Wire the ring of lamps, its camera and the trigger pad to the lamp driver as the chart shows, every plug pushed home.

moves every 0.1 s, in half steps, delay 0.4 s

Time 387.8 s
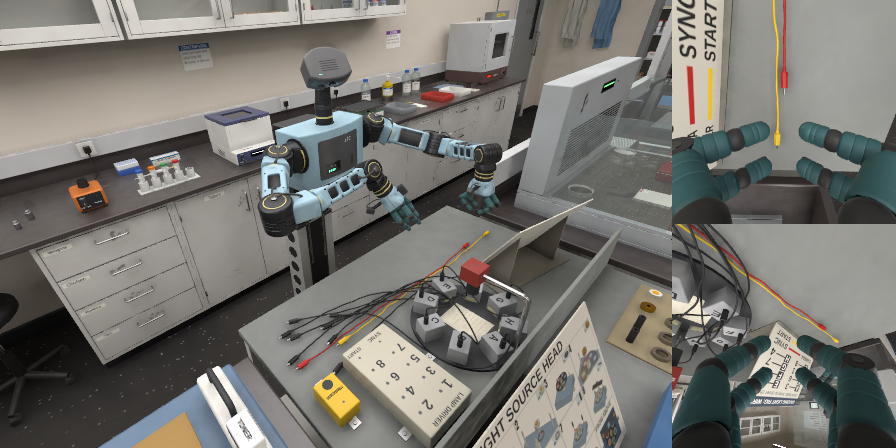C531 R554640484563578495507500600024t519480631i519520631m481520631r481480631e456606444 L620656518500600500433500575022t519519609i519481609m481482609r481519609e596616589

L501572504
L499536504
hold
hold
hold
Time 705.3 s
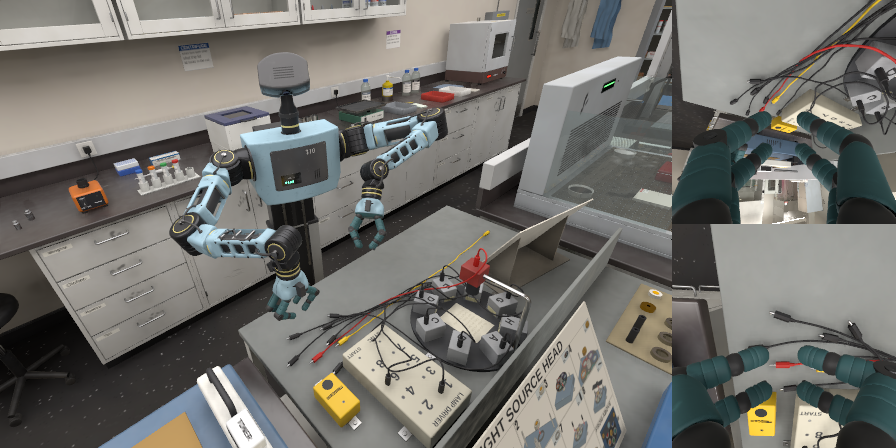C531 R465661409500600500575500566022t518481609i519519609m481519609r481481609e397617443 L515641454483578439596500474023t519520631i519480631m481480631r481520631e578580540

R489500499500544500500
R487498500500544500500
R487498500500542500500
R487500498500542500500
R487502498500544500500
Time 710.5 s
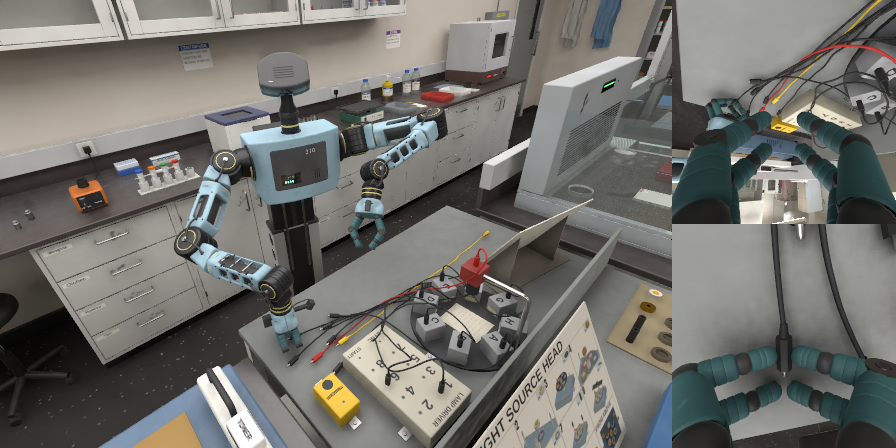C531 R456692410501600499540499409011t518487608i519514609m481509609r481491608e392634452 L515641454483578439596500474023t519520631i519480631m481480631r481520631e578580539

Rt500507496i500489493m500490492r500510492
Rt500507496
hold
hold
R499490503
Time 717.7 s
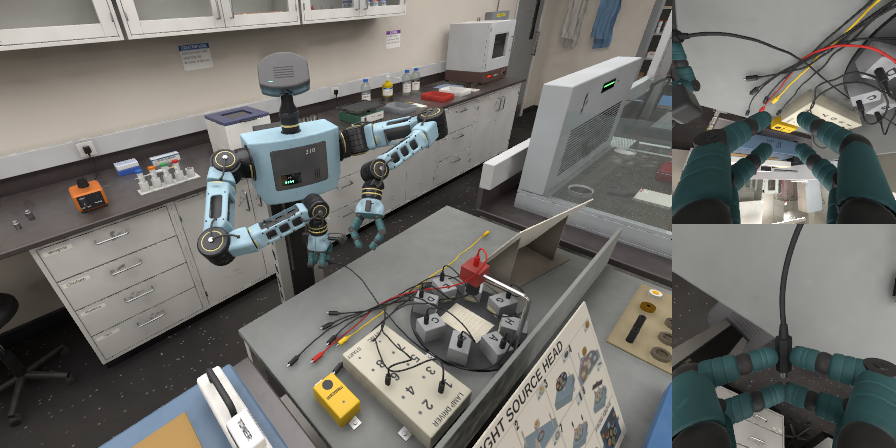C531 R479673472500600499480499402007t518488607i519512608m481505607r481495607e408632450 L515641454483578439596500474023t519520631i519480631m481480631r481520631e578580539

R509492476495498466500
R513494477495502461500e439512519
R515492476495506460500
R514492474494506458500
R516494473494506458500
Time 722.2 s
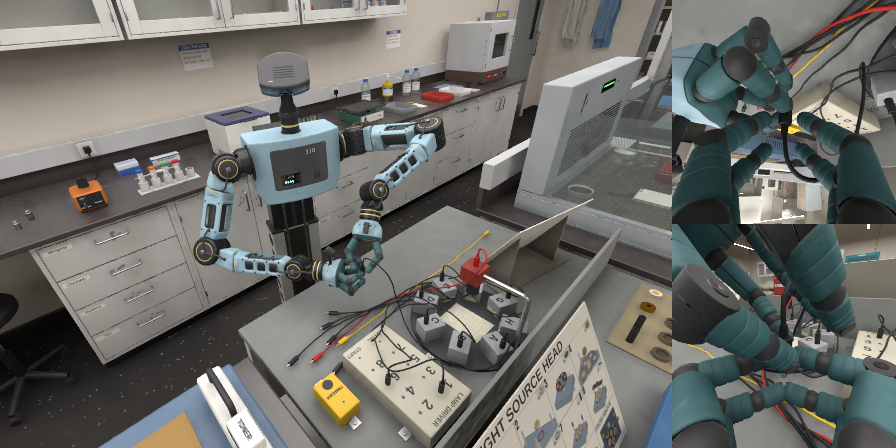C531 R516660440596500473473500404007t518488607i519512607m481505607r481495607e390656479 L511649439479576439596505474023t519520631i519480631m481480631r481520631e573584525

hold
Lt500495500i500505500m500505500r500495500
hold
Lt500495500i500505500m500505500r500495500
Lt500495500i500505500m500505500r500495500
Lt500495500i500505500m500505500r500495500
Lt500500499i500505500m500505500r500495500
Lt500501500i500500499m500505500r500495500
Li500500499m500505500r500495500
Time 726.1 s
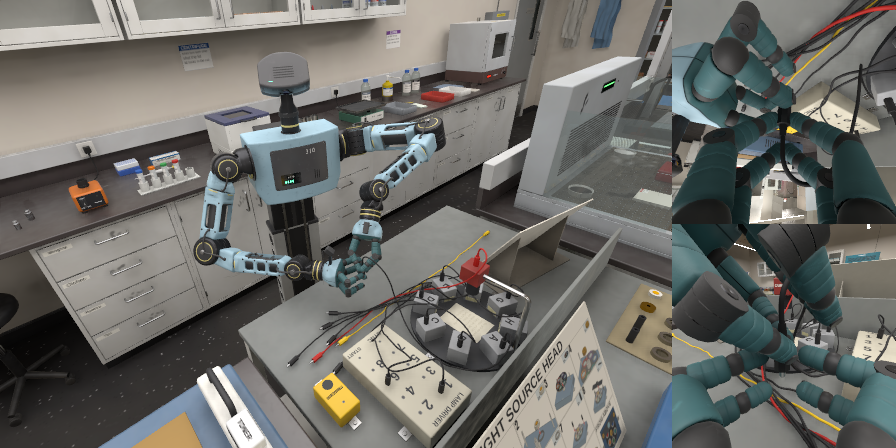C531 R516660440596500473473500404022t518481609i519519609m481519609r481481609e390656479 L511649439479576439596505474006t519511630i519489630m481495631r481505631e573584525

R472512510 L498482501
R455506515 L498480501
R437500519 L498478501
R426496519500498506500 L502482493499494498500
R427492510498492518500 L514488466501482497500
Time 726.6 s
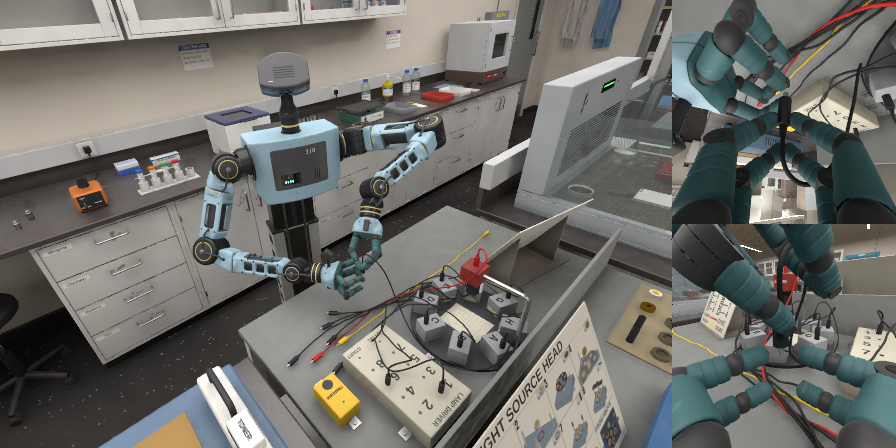C531 R514663441596500473473500404022t518481609i519519609m481519609r481481609e389657480 L511647439479576439596505474006t519511630i519489630m481495631r481505631e573583526

R434490497498488530500 L524494439501470496500
R437490488498486539500 L529500423501464496500
R436490486497484541500 L530500420501462496500
R434490486498484543500 L531498422501462496500e454498444
R434490486498486543500 L531496424501462496500e447498442
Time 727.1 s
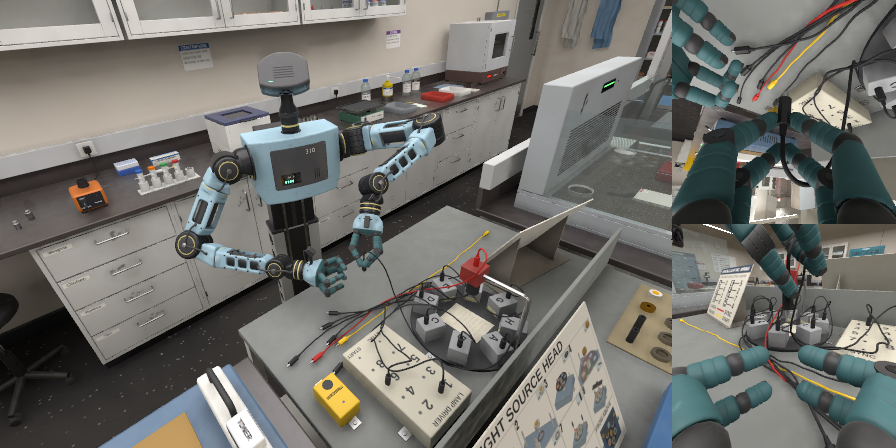C531 R498663444597509477477497403022t518481609i519519609m481519609r481481609e372647477 L514643433486577437598504483006t519511630i519489630m481495631r481505631e570581523

R434490486498486543500 L532498426498462494500
R434490484498486543500e483364463 L529498435498466494500
R433488483498488543500 L518498460499478496500
R437486488498486543500
R438484491498484545500
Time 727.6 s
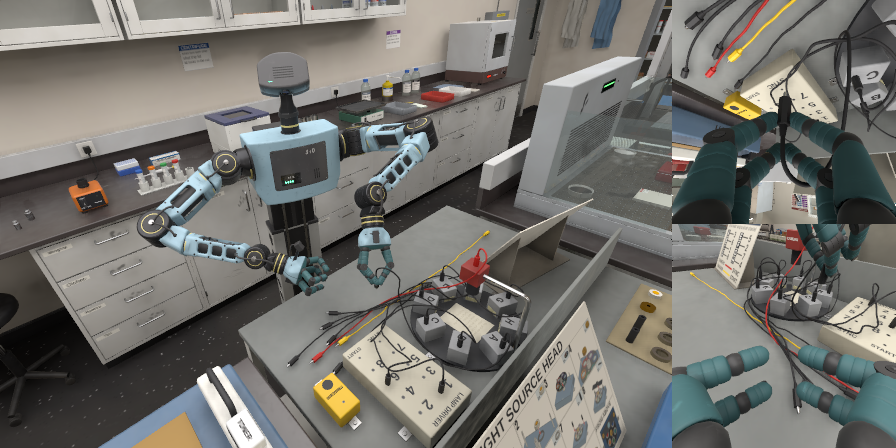C531 R485662441592536486489489401022t518481609i519519609m481519609r481481609e363623462 L521643416505578438600501509006t519511630i519489630m481495631r481505631e563581512

R441484493498482545500 L501498504498498501500
R440484491498482545500
R439484487498484543500
R439484487498486543500
R439482487498486543500
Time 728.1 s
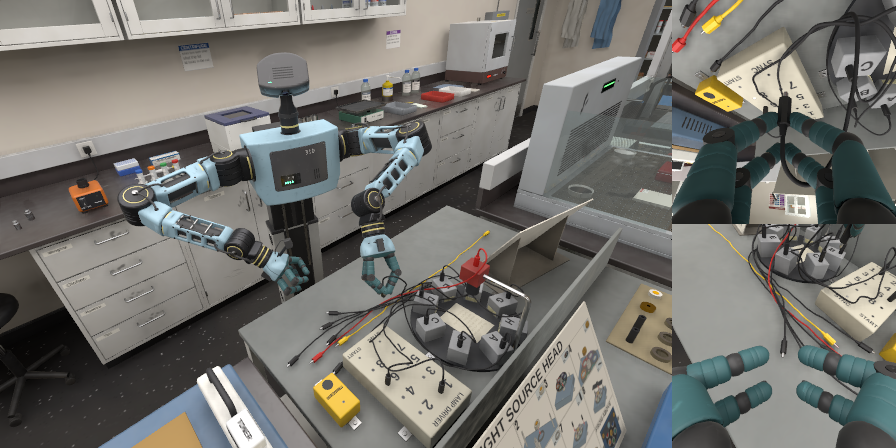C531 R470660436577564493503485401022t518481609i519519609m481519609r481481609e358601460 L524643409514578439598499521006t519511630i519489630m481495631r481505631e556582506

R440482486498484545500
R440482486498484545500
R440482484496486546500
R440480486496486546500e516478484
R440480484496486546500
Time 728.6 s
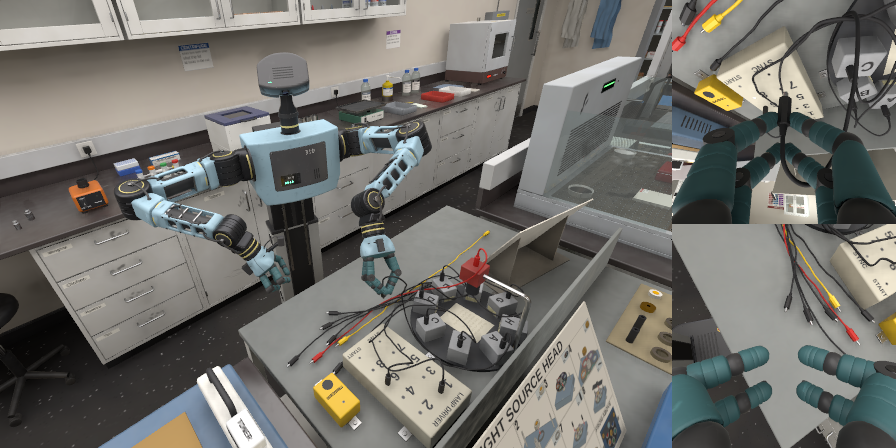C531 R454657433550587500522487403022t518481609i519519609m481519609r481481609e356597462 L524643409514577438598500522006t519511630i519489630m481495631r481505631e556582506

R442480486498486545500
R442482486498486545500
R449482488496486539500
R468488492498492526500
R484492497498496513500
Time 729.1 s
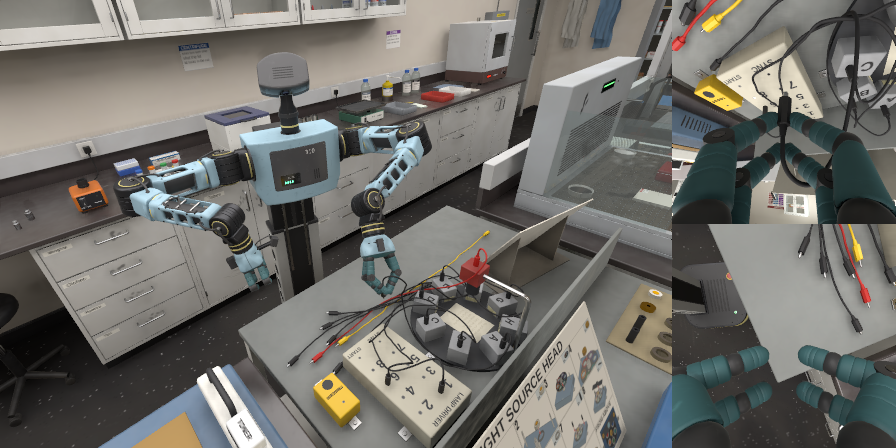C531 R441654430522598501535493406022t518481609i519519609m481519609r481481609e358594460 L524643409514577438598500522006t519511630i519489630m481495631r481505631e556582506

R496496501
hold
hold
hold
hold
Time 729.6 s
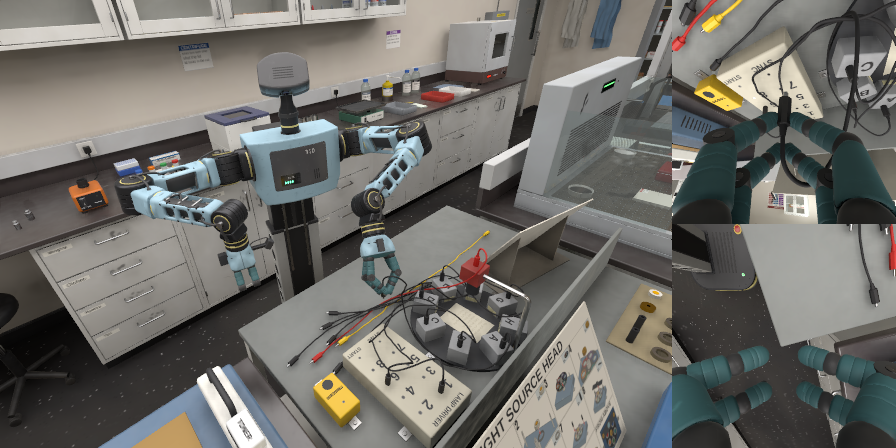C531 R432651427501600500542500409022t518481609i519519609m481519609r481481609e361592457 L524643409514577438598500522006t519511630i519489630m481495631r481505631e556582506

R501500504 L503498503
hold
hold
R503498503
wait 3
L501498504
hold
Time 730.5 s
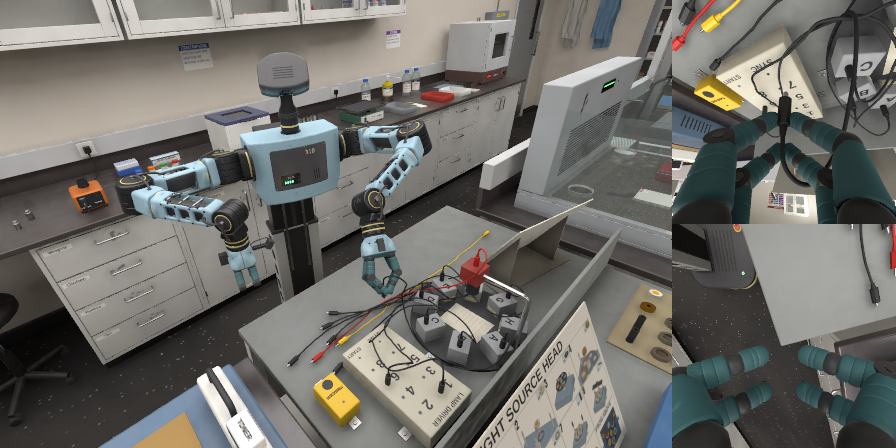C531 R432651427500600500542500409022t518481609i519519609m481519609r481481609e362592457 L524643409514577438598500522006t519511630i519489630m481495631r481505631e556582506

hold
L506498506 B500499499
L510498509 B501498498
L515500512500498500500 B501497496
L518500515 B501496495
L523500518500498500500 B502494494
L529498522500496500500 B502493492
L536498524 B502492491
L539498529500494500500 B503491490
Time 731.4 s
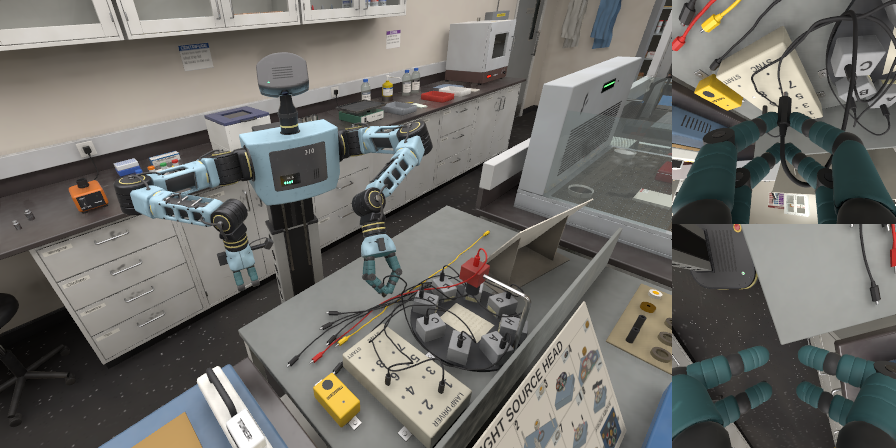C531 R431651427500600500541500409022t518481609i519519609m481519609r481481609e361592457 L524643409514577438598500522006t519511630i519489630m481495631r481505631e557582506

L545498533500494500500e526494527 B504490489
L548500535500494500500e527492531 B504489488
L553500537502494499500 B503488487
L556498540502494499500 B504487485
L560498545500492500500 B504486484
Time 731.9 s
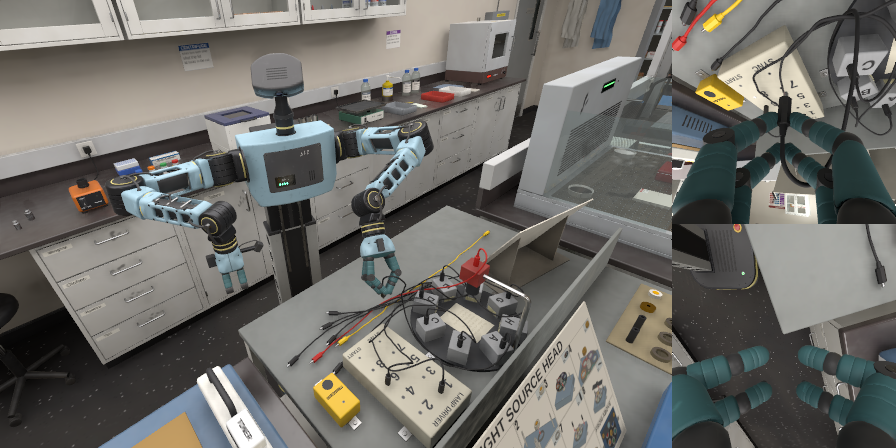C531 R424651425500600500539500408022t518481609i519519609m481519609r481481609e355592457 L524643409514577438598500521006t519511630i519489630m481495631r481505631e557581505

L562500545500492500500 B504486484
L564500546500492500500 B504486484
L567500547502492499500 B505485483
L569500548502492499500e532502552 B505484483
L569500548500490500500e532502557 B505484483
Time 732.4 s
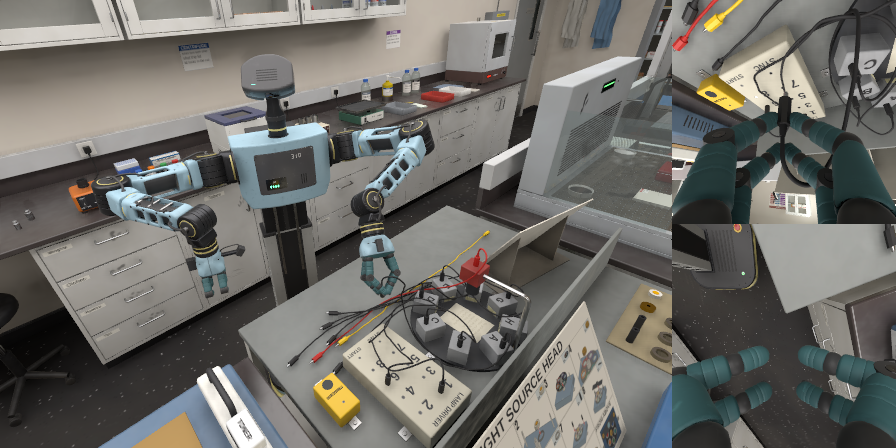C531 R411651421500600500533500406022t518481609i519519609m481519609r481481609e342592458 L523643409513577438598500521006t519511630i519489630m481495631r481505631e558581504

L569498548500490500500 B505484482
L570498550500490500500 B505484482
L570498550502492499500 B504484482
L570500550502492499500 B504485483
L569500548499492498500 B505485483
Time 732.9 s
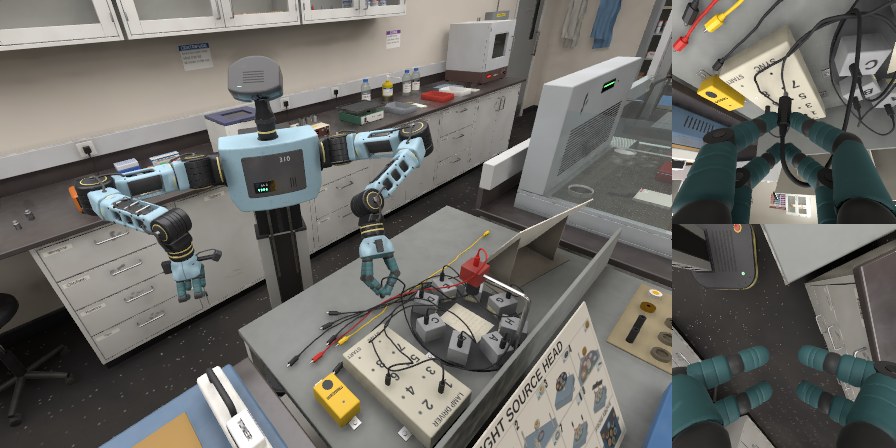C531 R398651419500600500527500404022t518481609i519519609m481519609r481481609e332592459 L523643408513577438598500521006t519511630i519489630m481495631r481505631e557581504

L569500546500492500500 B505485483
L565500543500492500500 B504485484
L561498543502492499500 B504486484
L557498544500492500500 B504487485
L556500540500492500500 B504487486
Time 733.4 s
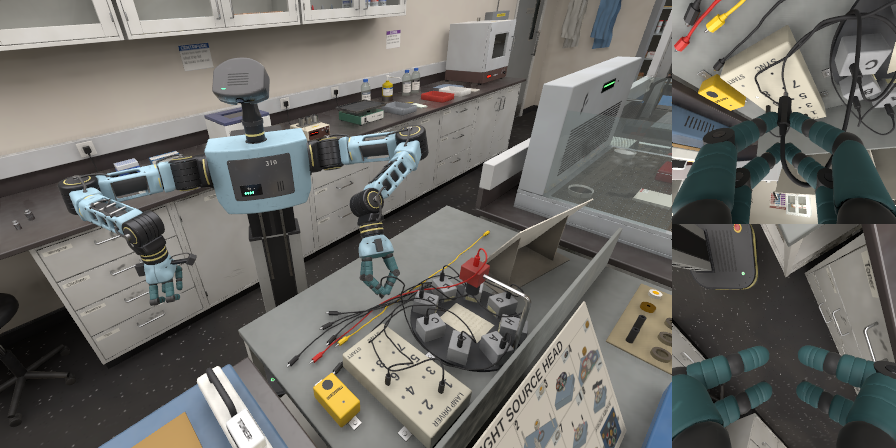C531 R382651417500600500521500402022t518481609i519519609m481519609r481481609e319592462 L523643409513577438598500521006t519511630i519489630m481495631r481505631e555585507

L553500537500492500500 B504488487
L549500534 B504489488
L544500531502494499500 B503490489
L539500529499494498500 B502491490
L534498526499494498500 B502493491
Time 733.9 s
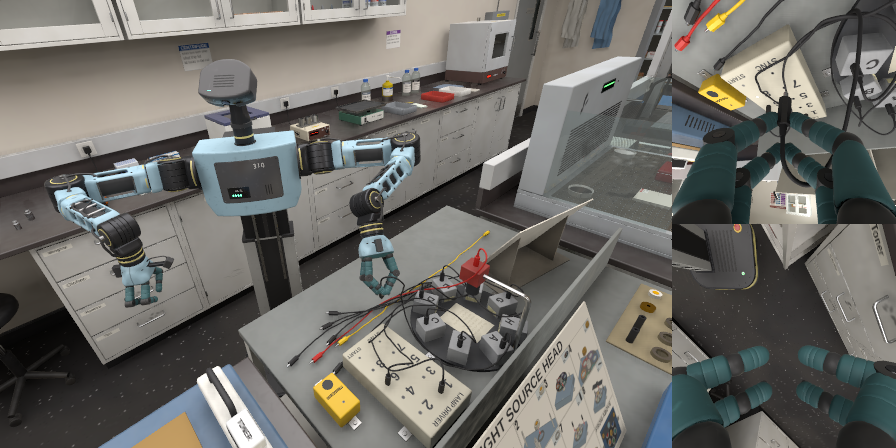C531 R368651416500600500515500401022t518481609i519519609m481519609r481481609e308592464 L522643408513577438598500521006t519511630i519489630m481495631r481505631e551591510

L531498523 B502494493
L527500518 B502495494
L522500514500498500500 B502496495
L514500510 B501497497
L509498508500498500500 B500498498
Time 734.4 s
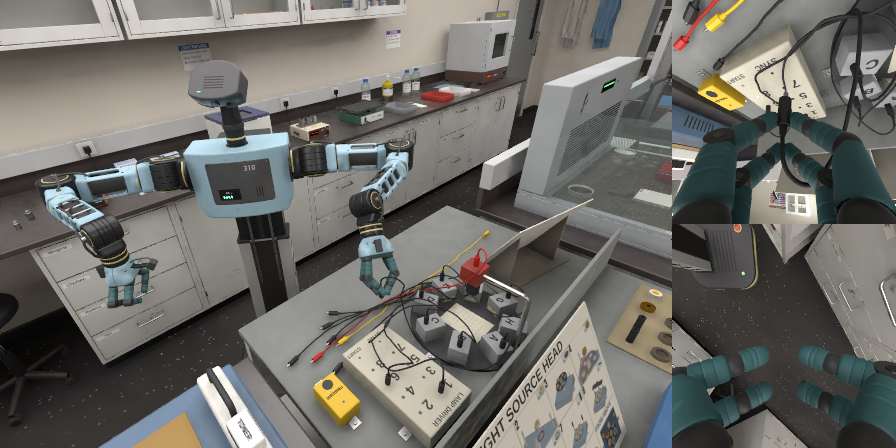C531 R358651416500600500511500401022t518481609i519519609m481519609r481481609e301592467 L522643408514577438598500521006t519511630i519489630m481495631r481505631e546596513

hold
hold
hold
hold
hold
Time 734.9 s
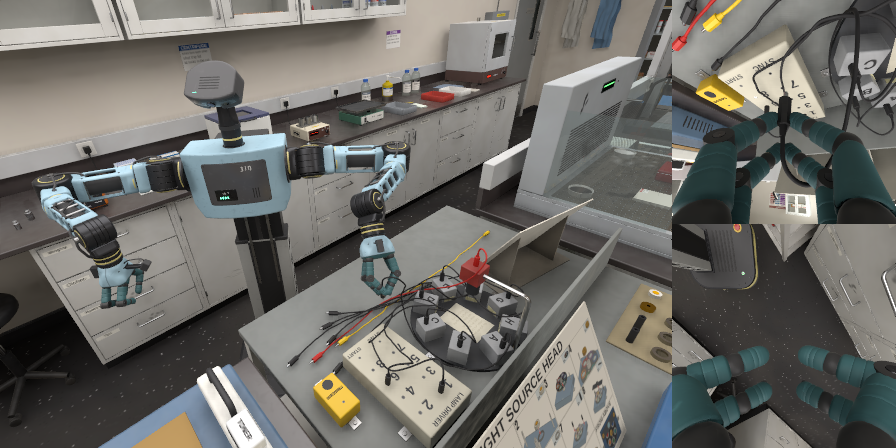C531 R355651416500600500509500400022t518481609i519519609m481519609r481481609e298592468 L523643408514577438598500521006t519511630i519489630m481495631r481505631e544599514

hold
hold
L515498463500486500500
L533502423500470500500
L543508395500460500500
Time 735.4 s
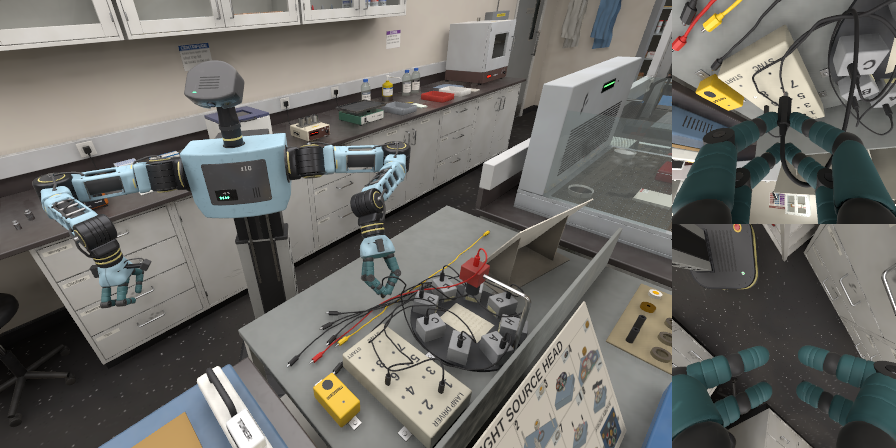C531 R355651416500600500509500400022t518481609i519519609m481519609r481481609e298592468 L523643409514577438598500521006t519511630i519489630m481495631r481505631e544599514

L545514390500458500500
L544518392497460499500
L543524397497460499500e449476380
L540538406497462499500e439488381
L535548416497466499500e436508393
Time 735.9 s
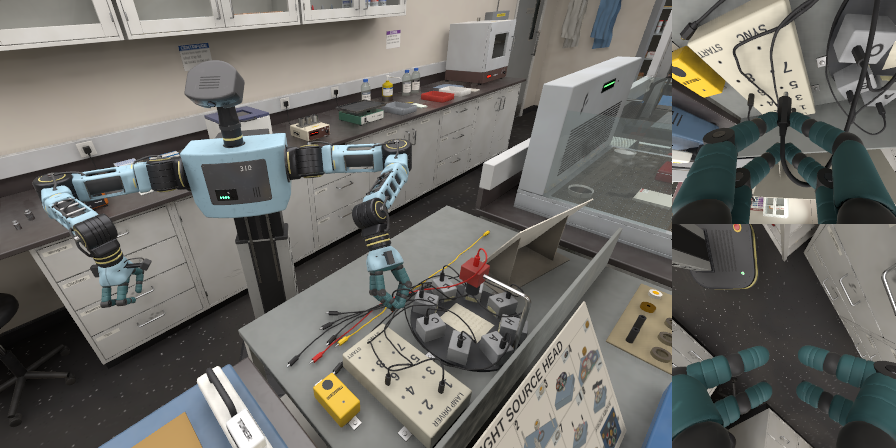C531 R355651416500600500509500400022t518481609i519519609m481519609r481481609e298592468 L530644395524578442593500538006t519511630i519489630m481495631r481505631e543593501

L524538445497478499500e455516429
L511520475
hold
hold
hold
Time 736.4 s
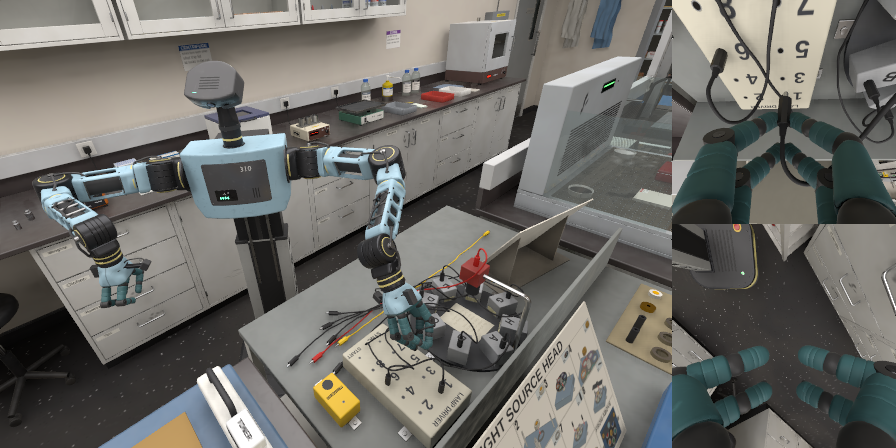C531 R355651416500600500509500400022t518481609i519519609m481519609r481481609e298592468 L540654372540578452577500564006t519511630i519489630m481495631r481505631e530590472

hold
hold
L498498501
L496498501
hold
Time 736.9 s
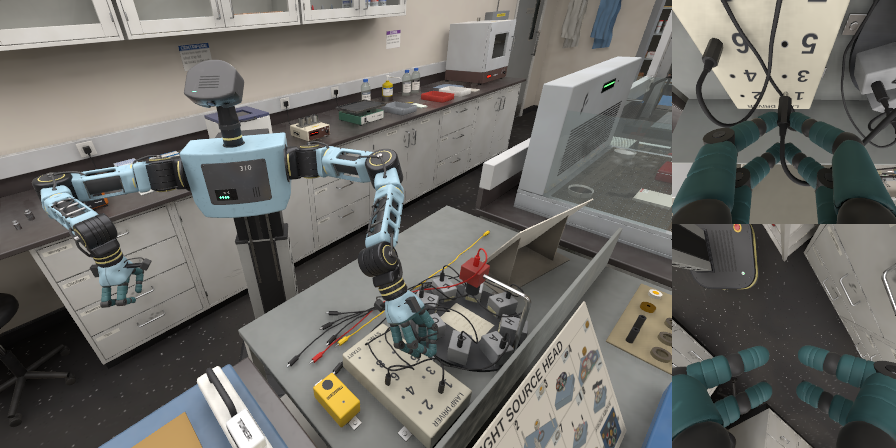C531 R355651417500600500509500400022t518481609i519519609m481519609r481481609e298592468 L541654372541577452576500565006t519511630i519489630m481495631r481505631e530590471

hold
hold
hold
hold
hold
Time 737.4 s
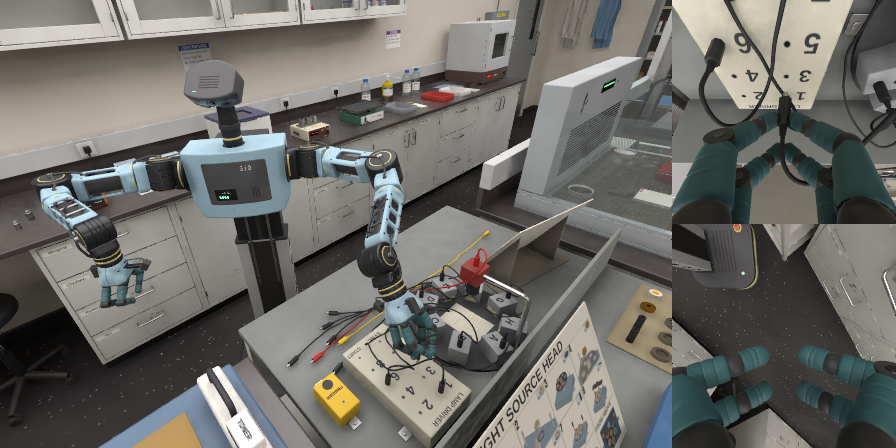C531 R355651417500600500509500400022t518481609i519519609m481519609r481481609e298592468 L540654371541577452576500565006t519511630i519489630m481495631r481505631e529590471

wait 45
L504516501497500503500
L508532499493500504500
L512542498494500506500
L512538498493500504500
L511530496
L509522495
L507514496
L504508494
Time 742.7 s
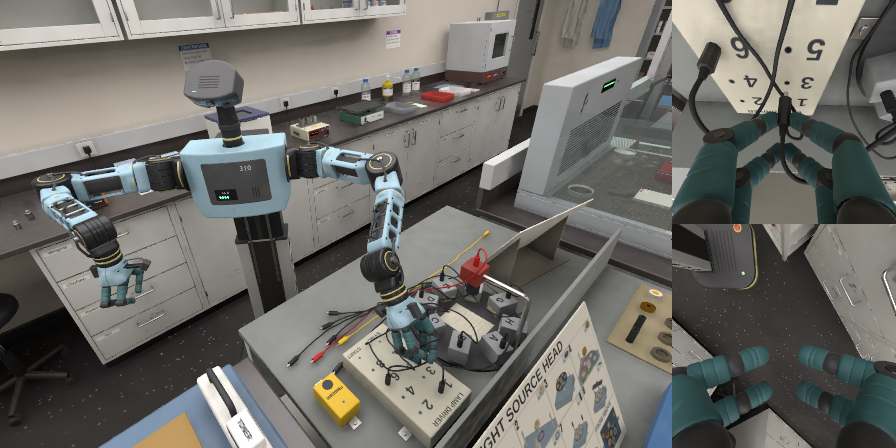C531 R355651416500600500509500400022t518481609i519519609m481519609r481481609e298592468 L541659371539577450576504565006t519511630i519489630m481495631r481505631e530593471

L505506496
L505506496
L505504496
L504504494
L503506497
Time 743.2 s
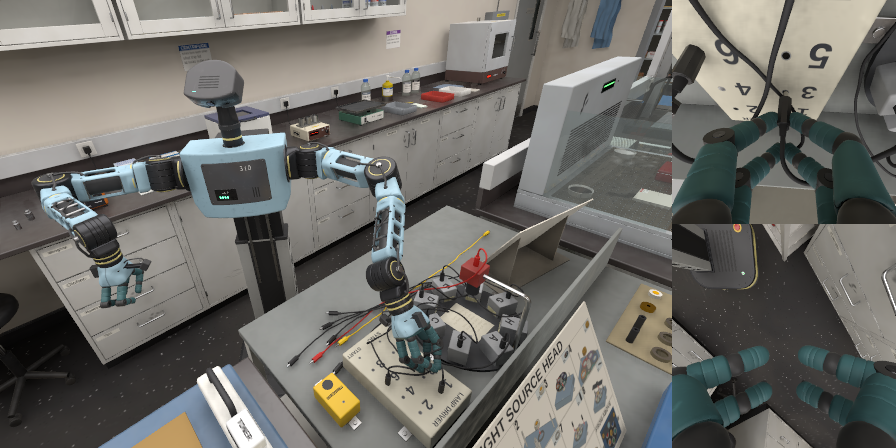C531 R355651416500600500509500400022t518481609i519519609m481519609r481481609e298591468 L544664369538576448576506565006t519511630i519489630m481495631r481505631e529595469

L500506500
L499508503
L499510504
L499510504
L499510504
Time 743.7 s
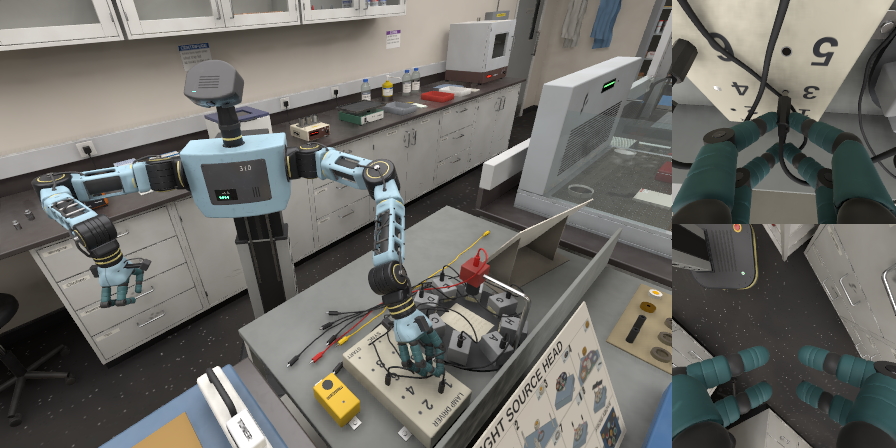C531 R355651416500600500509500400022t518481609i519519609m481519609r481481609e298591468 L545666367538576448576506565005t519510629i519489630m481495631r481505631e527596468

hold
hold
hold
L501512502
L501516502
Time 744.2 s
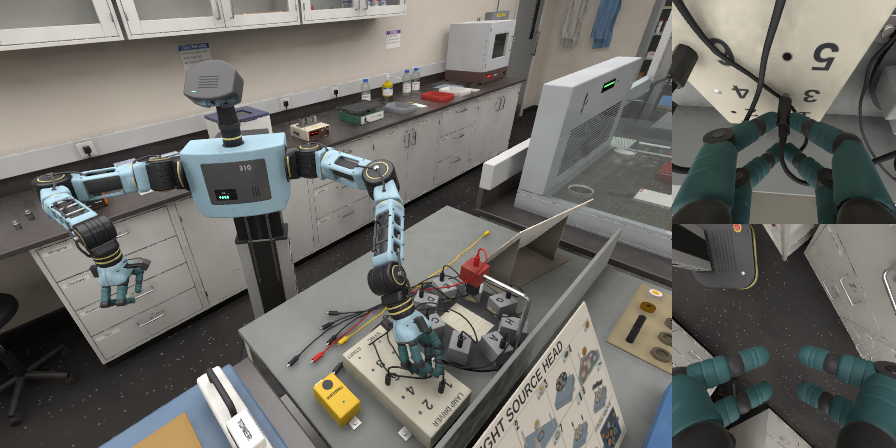C531 R355651417500600500509500400022t518481609i519519609m481519609r481481609e298591468 L544666368538576448576506565006t518510629i519488630m481495631r481505631e527597468

L503520501
L503522501
L504522501
hold
L503514501
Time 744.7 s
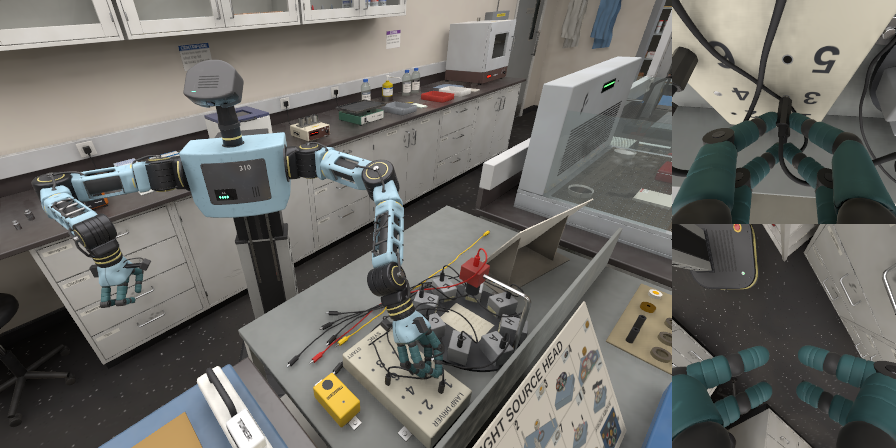C531 R355651417500600500509500400022t518481609i519519609m481519609r481481609e298591468 L544667368538576448576506565006t518510629i519488630m481495631r481505631e527597468

L503510501
L503504501
L501500504
L501498504
hold
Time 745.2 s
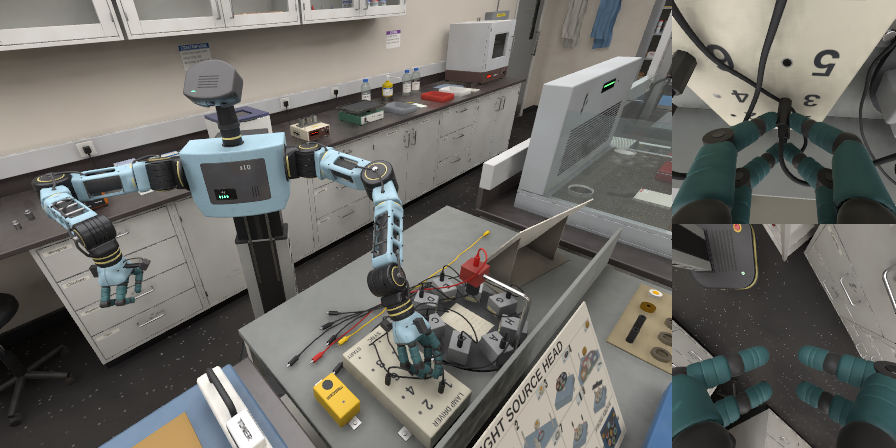C531 R354651417500600500509500400022t518481609i519519609m481519609r481481609e298591468 L544667368538576448576506565006t518510629i519488630m481495631r481505631e527598467

hold
L501502502
L501508502
L501512502
L503516501
L502520499
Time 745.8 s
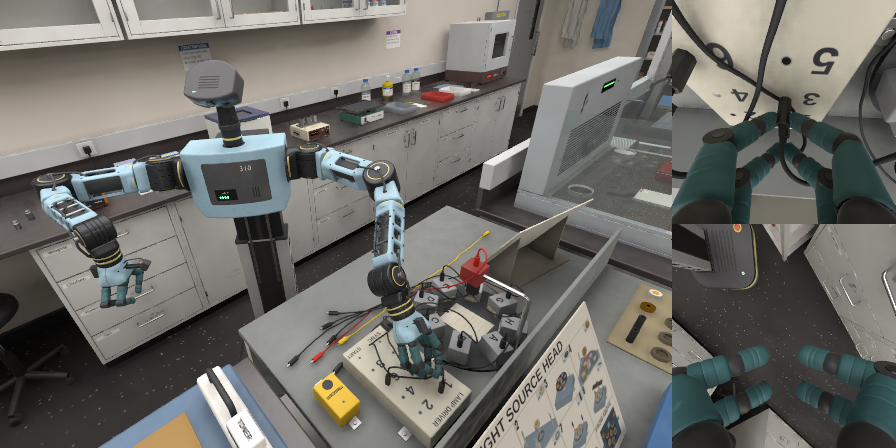C531 R355651416500600500509500400022t518481609i519519609m481519609r481481609e298592468 L544667368538576448576506565006t518510629i519488630m481495631r481505631e528597468

L504522499
L504522499
hold
hold
L503516501e497496497
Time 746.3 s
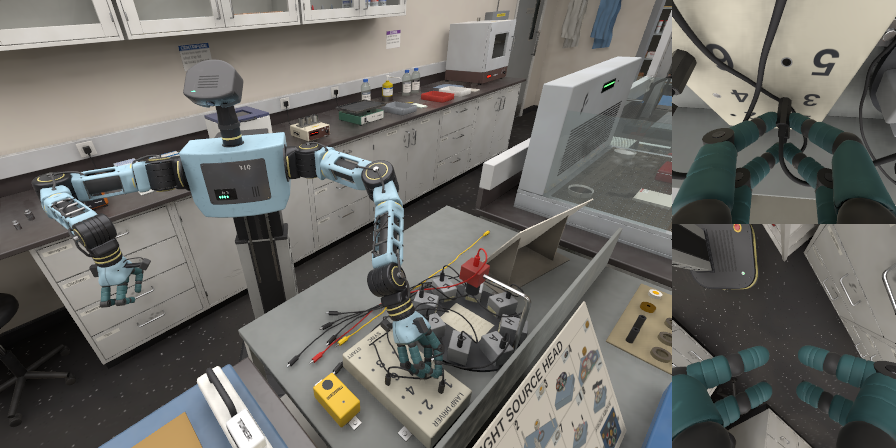C531 R354651417500600500509500400022t518481609i519519609m481519609r481481609e298591468 L544667368538576448576506565006t518510629i519488630m481495631r481505631e527598467

L503510501
L501504502
L501498504
L501498504
L501498504
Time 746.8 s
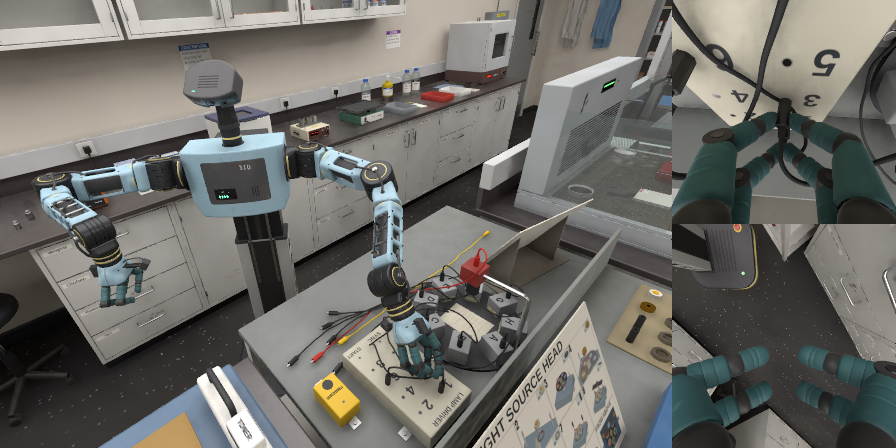C531 R354651417500600500509500400022t518481609i519519609m481519609r481481609e298592468 L544668368538576448576506565006t518510629i519488630m481495631r481505631e527597467

hold
hold
L499492503
L499484503
L499472504
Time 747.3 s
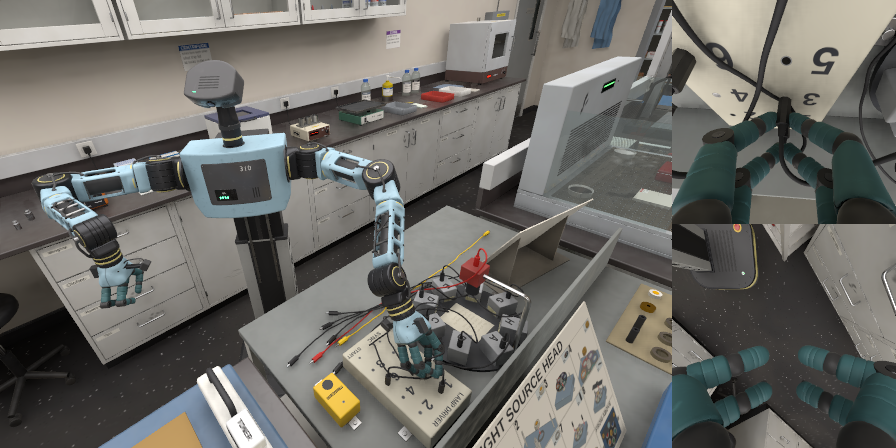C531 R355651416500600500509500400022t518481609i519519609m481519609r481481609e298592468 L544667368538576448576506565006t518510629i519488630m481495631r481505631e527596468

L498462507
L498460513
L506462517
L513474521
L520484521
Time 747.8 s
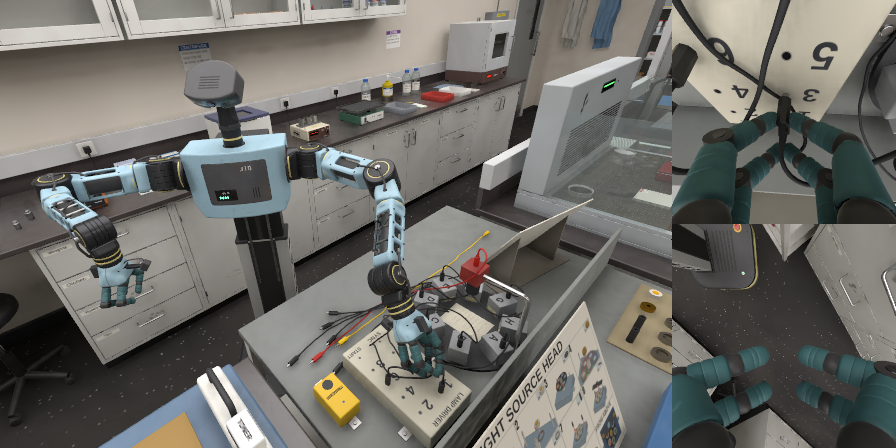C531 R355651416500600500509500400022t518481609i519519609m481519609r481481609e298592468 L544665368538576448576506565006t519510629i519488630m481495631r481505631e528595469

L521500518
L520510514
L514520510
L508524504
L501524497
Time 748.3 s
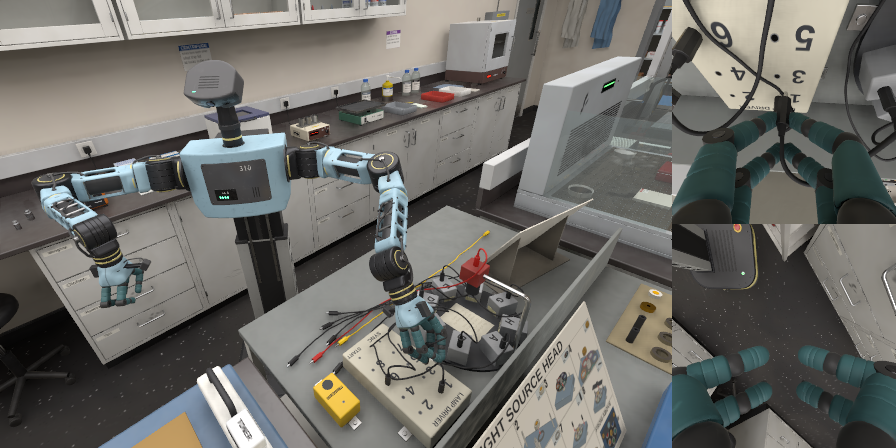C531 R355651416500600500509500400022t518481609i519519609m481519609r481481609e298592468 L546658371538576448576506565006t519510629i519488630m481495631r481505631e531593473

L496520495
L492514494
L489506491
L485502488
L483500487
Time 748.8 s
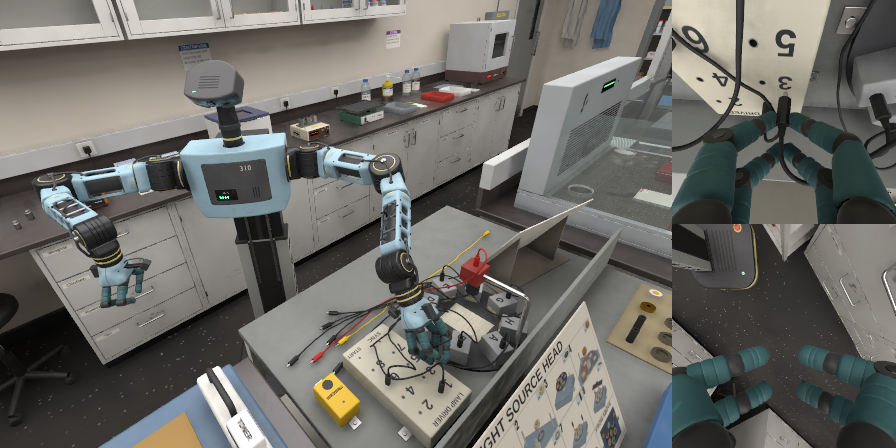C531 R355651416500600500509500400022t518481609i519519609m481519609r481481609e298592468 L549662373538576448576506565006t519510629i519488630m481495631r481505631e532595474

L483500487
L483500487
L485498486
L486498490
L490498495
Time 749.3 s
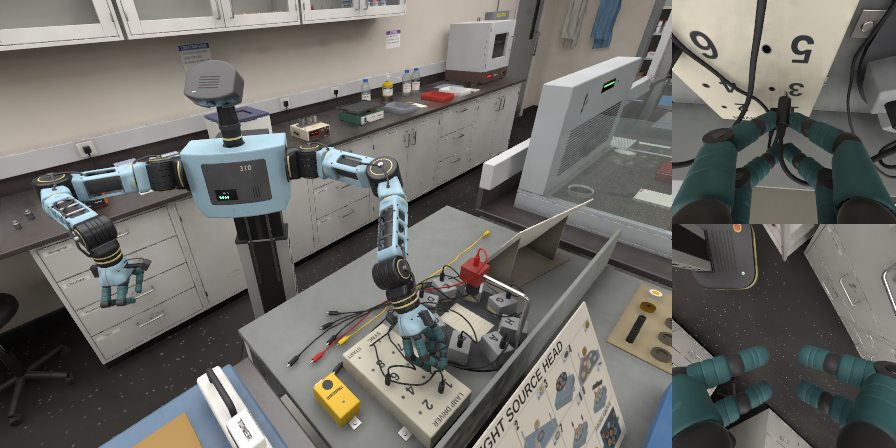C531 R355651417500600500509500400022t518481609i519519609m481519609r481481609e298592468 L547664370538576448576506565006t519510629i519488630m481495631r481505631e530596471

L493498504
L498496511
L501496515e504492507
L500496513
hold
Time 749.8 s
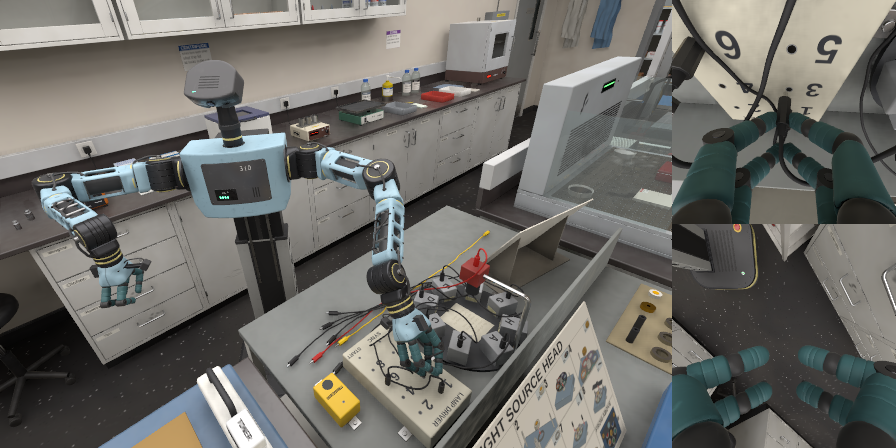C531 R355651416500600500509500400022t518481609i519519609m481519609r481481609e298592468 L543664367538576448576506565006t519510629i519488630m481495631r481505631e527596468

hold
hold
hold
hold
hold
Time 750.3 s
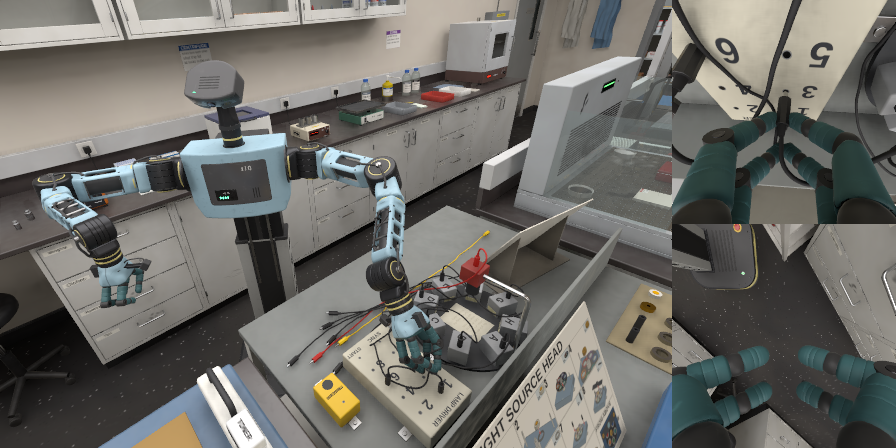C531 R355651416500600500509500400022t518481609i519519609m481519609r481481609e298592468 L543664369538576448576506565006t519510629i519488630m481495631r481505631e529595469

L499498504
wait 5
L500502500
L501504497499500503500
L503508495
L504508494
L503508497
L500508500
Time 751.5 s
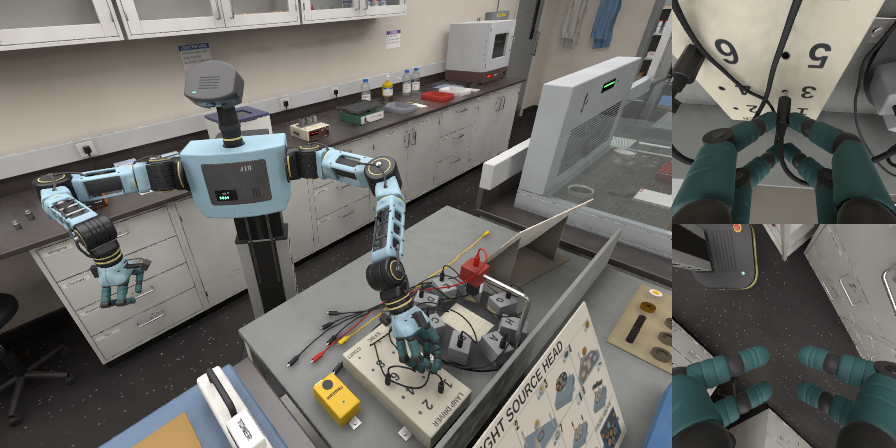C531 R355651416500600500509500400022t518481609i519519609m481519609r481481609e298592468 L544664369538576448576506565006t519510629i519488630m481495631r481505631e529595469

L499508503
L499508504
hold
hold
hold
